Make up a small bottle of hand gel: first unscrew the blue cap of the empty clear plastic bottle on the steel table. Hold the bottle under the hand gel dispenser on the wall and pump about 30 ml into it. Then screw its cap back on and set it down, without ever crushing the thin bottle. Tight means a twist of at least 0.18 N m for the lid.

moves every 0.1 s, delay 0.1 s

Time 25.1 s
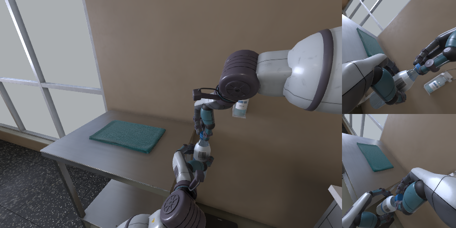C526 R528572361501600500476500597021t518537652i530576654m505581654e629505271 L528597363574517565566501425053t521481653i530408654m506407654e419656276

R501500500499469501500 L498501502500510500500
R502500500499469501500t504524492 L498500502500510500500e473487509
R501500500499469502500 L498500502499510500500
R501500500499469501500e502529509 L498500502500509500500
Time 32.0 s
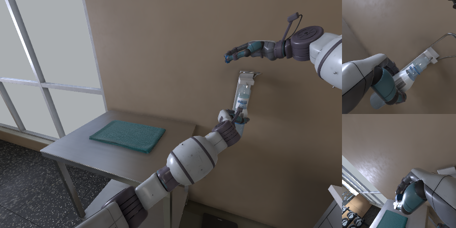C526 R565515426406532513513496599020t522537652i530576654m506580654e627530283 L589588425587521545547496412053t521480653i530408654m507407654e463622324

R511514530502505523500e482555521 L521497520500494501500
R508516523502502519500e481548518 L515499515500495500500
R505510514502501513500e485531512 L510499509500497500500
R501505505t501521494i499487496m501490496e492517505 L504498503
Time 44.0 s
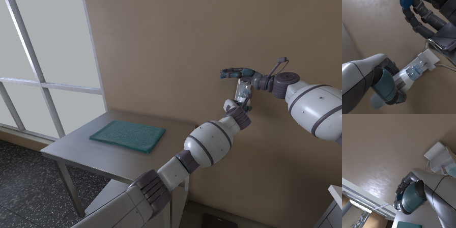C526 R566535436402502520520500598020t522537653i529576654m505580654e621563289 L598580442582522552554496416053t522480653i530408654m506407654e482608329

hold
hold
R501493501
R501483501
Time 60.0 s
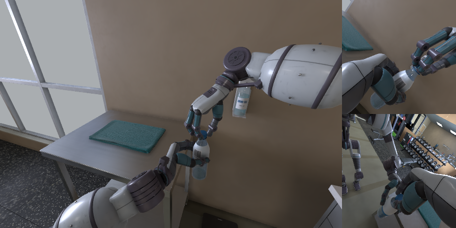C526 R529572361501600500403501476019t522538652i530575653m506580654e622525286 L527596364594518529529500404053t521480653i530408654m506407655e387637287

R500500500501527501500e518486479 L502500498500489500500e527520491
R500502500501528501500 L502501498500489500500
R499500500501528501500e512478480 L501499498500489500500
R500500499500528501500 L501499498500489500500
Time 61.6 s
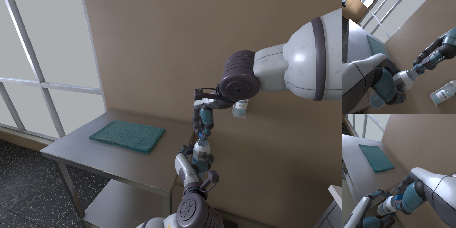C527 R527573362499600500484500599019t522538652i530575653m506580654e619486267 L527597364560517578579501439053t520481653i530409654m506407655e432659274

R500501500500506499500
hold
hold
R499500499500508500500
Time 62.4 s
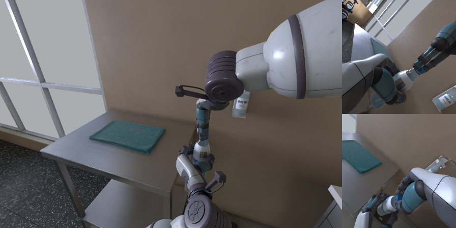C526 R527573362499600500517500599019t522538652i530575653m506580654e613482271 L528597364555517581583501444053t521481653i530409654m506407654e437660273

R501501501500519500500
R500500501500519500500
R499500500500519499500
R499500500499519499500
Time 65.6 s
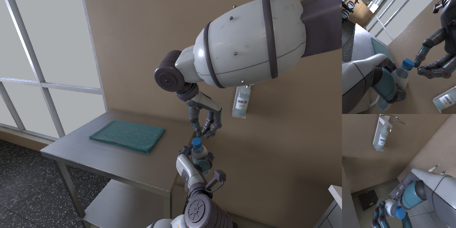C526 R528573363500600500597500526000t522548653i530569655m506568655e587485290 L527597364555518581583500444044t524475653i530414654m505409655e438660273

R500489500501492497500t500488500i500511500m500512500
R500484499502488495500t500488500i500512500m500512500
R499482499502485494500t500488500i500512500m500511500
R497485497502484494500t500488500i500512500m500511500 Lt498483497m501510497
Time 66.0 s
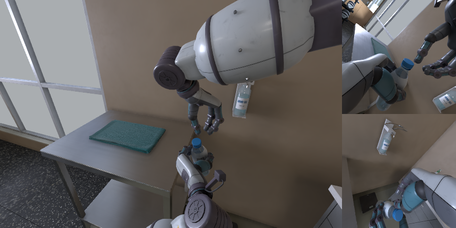C527 R528569363504600502593495537020t521538653i530578654m506579654e588482287 L527597364555518581583500444043t523475653i530415654m505409655e438660273

R495491495502484495500t500491500m500508500
R493495493503483495500i500505500m500505500e510499494
R493498492503483494500e513506498
R492501491502484494500
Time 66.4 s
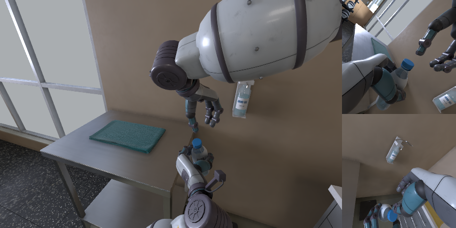C526 R526564362512599507580486558043t521526653i530590654m506590654e591479284 L528597364555518581583500444043t522475653i530415654m506409655e438660273

R491502491502484495500
R491502491503484495500
R491502490503484494500
R491503490502484494500
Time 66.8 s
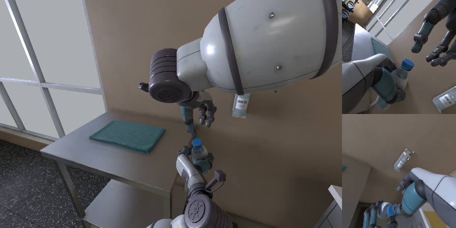C526 R522564358519597516559476577044t521526653i530591654m506591654e594478282 L528597364555518581583500444043t522475653i530415654m506409655e438660273

R492503490502484495500e505496493
R492503491502485495500e505495493
R493502492502486496500e505496493
R495501494501490497500
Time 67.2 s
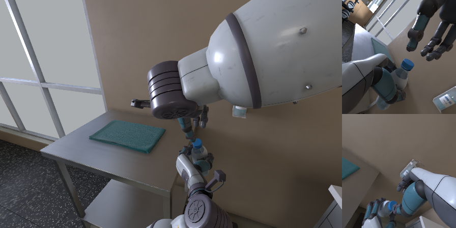C527 R519565354523595523539469587044t521526653i530591654m506591654e595477280 L527597364555518581583500444043t522475653i530415654m506409655e437660273

R497501496500494498500
hold
R500500500500499500500
R500500500
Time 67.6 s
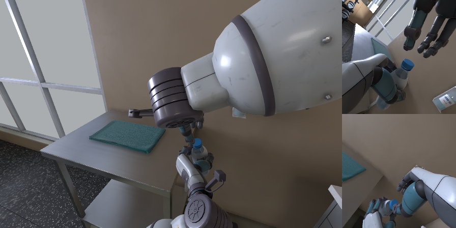C526 R518566353524594526529467590044t521526653i530591654m506591654e596476278 L527596364555518581583500444043t522475653i530415654m506409655e438660273

hold
R500501500
R502504500
R503509499 Lt498483497
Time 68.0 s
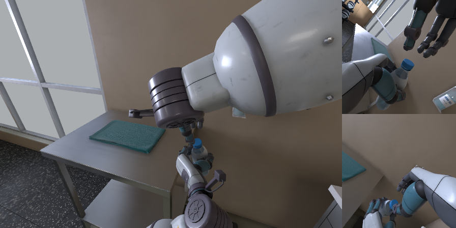C526 R518566353523594527529467590044t521526653i530591654m506591654e597476278 L527596364555518581583500444043t522475653i530415654m506409655e438660273

R504514500
R505516501
R504516502e501506505
R503514503
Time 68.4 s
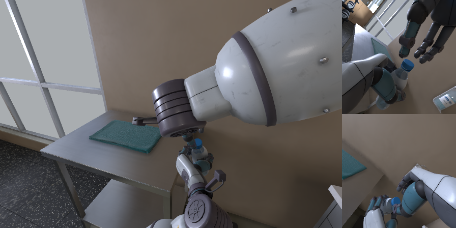C526 R519571353524594526529467590044t521526653i530591654m506591654e598479280 L527597364555518581583500444043t521476653i530415654m506409655e438660273

R502510503
R502506502
R501503501
hold
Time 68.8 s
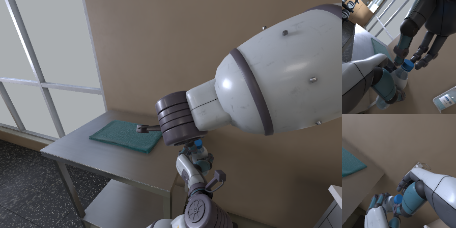C527 R521576354523594526529467590044t521526653i530591654m506591654e598481282 L527597364555518581583500444043t521476653i530415654m506409655e438660273

hold
Rt500502500m500499500
Rt500505500i500496500m500496500
Rt500506500i500495500m500495500
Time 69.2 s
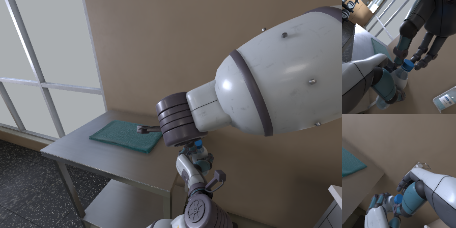C526 R521576354523594526529467590044t521526653i530591654m506591654e598482282 L527597364555518581583500444043t521476653i530415654m506409655e438660273

Rm500495500
Rt500504500i500495500m500495500
Rt500503500i500495500m500495500
Rt500503500m500495500
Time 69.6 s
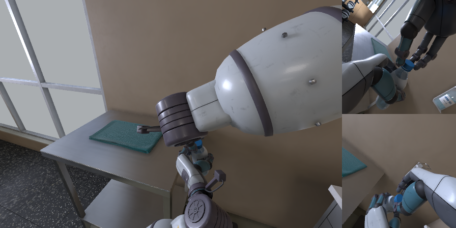C526 R521576354523594526529467590033t521532653i530585654m506585654e598482282 L527597364555518581583500444043t521476653i530415654m506409655e438660273

Rt500504500i500495500m500495500
Rt500501500i500495500m500495500
Rt500499500i500495500m500500499
Ri500495500m500501500
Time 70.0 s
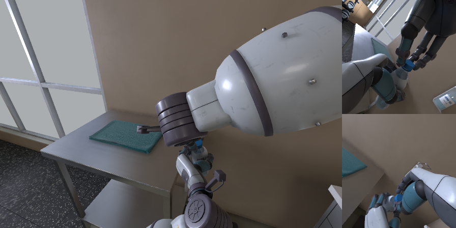C526 R521576354523594526529467590025t521534653i530579655m506580655e598482282 L527597364555518581583500444043t521476653i530415654m506409655e438660273

Ri500495500
Rt500504499i500499499m500499500 Lt501483497i499507499m500511497
Rt501515497i500494498m500495499
Rt502522494i500490496m501493497
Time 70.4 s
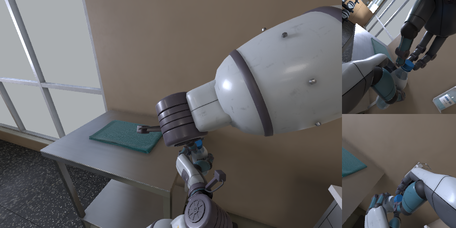C526 R521576354523594526529467590026t521532653i530575655m506581655e598482282 L527597364555518581583500444043t521476653i530416654m506409655e438660273

Rt502521494i500487495m501493497
Rt502523493i499485494m501491496
Ri499485495
Ri499486495
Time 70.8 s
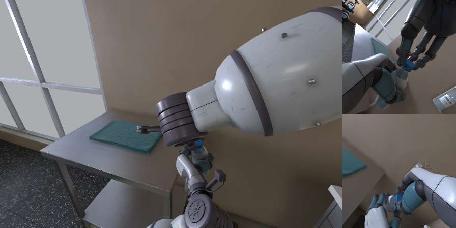C526 R521576354523594526529467590021t522536653i530575654m506580654e598482282 L527597364555518582583500444043t521476653i529416654m505409654e438660273

R500499499t501522493
hold
hold
hold
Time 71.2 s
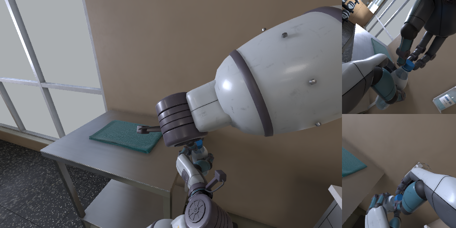C526 R521576354523594526529467590020t522536653i530575654m506579654e598482282 L527596363555518582583500444043t521476653i529416654m505409654e438660273

hold
Rt500514496i499491497m500494498
Rt500503499i500498499m500499499
Rt500499500i500501500m500501500
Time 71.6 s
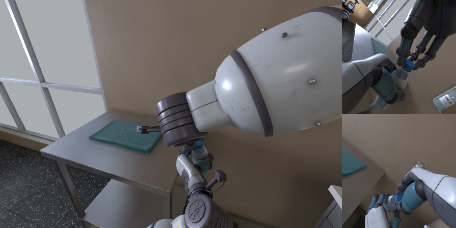C526 R521576354523594526529467590021t522536653i530575654m506580654e598482282 L527596363555518582583500444043t521476653i529416654m505409654e438660273

hold
Ri500501500m500501500
Rt500499500m500501500
Rt500497500i500503500m500504500
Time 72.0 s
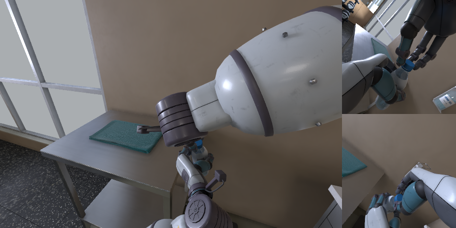C526 R521576354523594526529467590025t522534653i530577654m506581654e598482282 L527597364555518582583500444043t521476653i529416654m505409654e438660273

Rt500493500i500509500m500507500
Rt499494500i500511500m500505500
Rt499497500i500507500
hold
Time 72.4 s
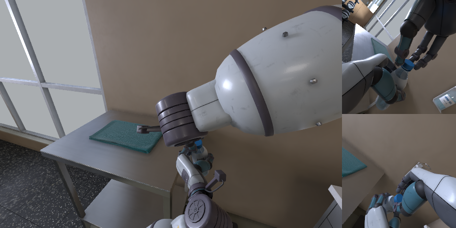C526 R521576354523594526529467590037t522529653i530585654m506587654e598481282 L527597364555518581583500444043t521476653i529416654m505409654e438660273

Rt500501500
hold
hold
R501500500
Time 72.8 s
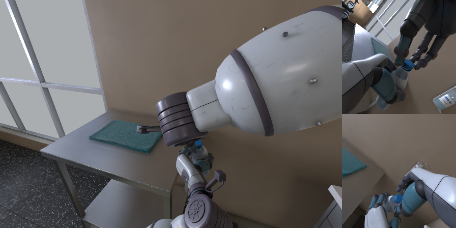C526 R521576354523594526529467590038t521529653i530588654m506587654e598481282 L527597364555518581583500444043t521476653i529416654m505409654e438660273

R503500500 Lt499483497m501511497
R505499499
hold
hold
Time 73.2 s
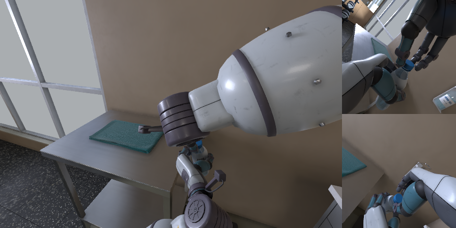C527 R522576354523594526529467590038t522529653i530588654m506587654e599482281 L527597364555518581583500444043t521476653i529416654m506409654e438660273

hold
hold
Rt500503500i500497500m500496500
R501501500t500504500i500496500m500495500
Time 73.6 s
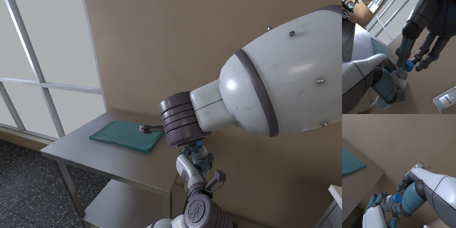C526 R522576353523594526529467590038t522529653i530588654m506587654e599482281 L527597364555518581583500444043t521476653i529416654m506409654e438660273

hold
Rt500503500i500496500m500495500
Rt500503500i500496500m500495500
Rt500503500m500495500
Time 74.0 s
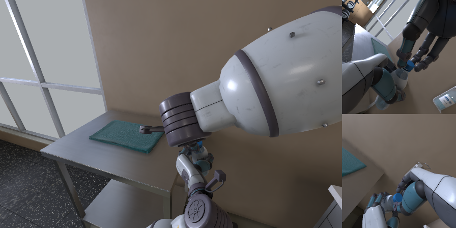C526 R522576354523594526529467590030t522532653i530584654m506582654e599482281 L527597364555518581583500444043t521476653i529416654m506409654e438660273

Rt500498500i500496500m500495500
Ri500501500m500495500
Rm500495500
Rm500495500
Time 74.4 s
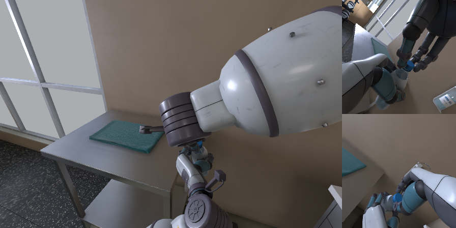C526 R522576353523594526529467590026t522531653i530581655m506576655e599482281 L527597364555518581583500444043t521476653i529416654m506409654e438660273

Rt500503500i500498500m500500499
Rt501514497i499491498m500498498
Rt501518496i499489497m500497498
Rm500495498
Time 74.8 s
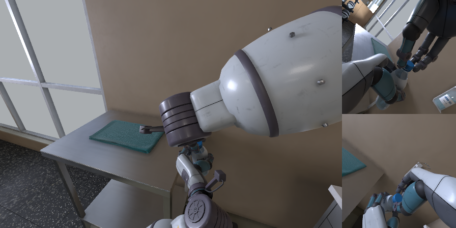C526 R522576354523594526529467590024t522532653i530580654m506575654e599482281 L527597364555518581583500444043t521476653i529416654m506409654e438660273

Rt501518495i500489496m501493497
Rt502521494i500486496m501492497
Rt502522494
Rt502523494i499485496m500492497
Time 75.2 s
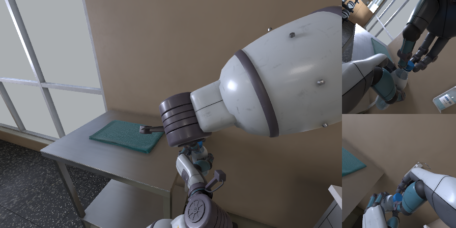C526 R522576354523594526529467590022t522534653i530579654m506574654e599482281 L527597364555518581583500444043t521476653i529416654m506409654e438660273

hold
hold
hold
hold
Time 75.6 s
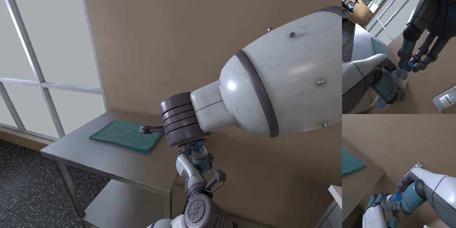C526 R522576354523594527529467590021t521535653i529579654m505574654e599482281 L527597364555518581583500444043t521476653i529416654m506409654e438660273

hold
Lt500489498i500504499m501507498
Lt500497500i500501500m500502500
Lt500501500i500499500m500499500
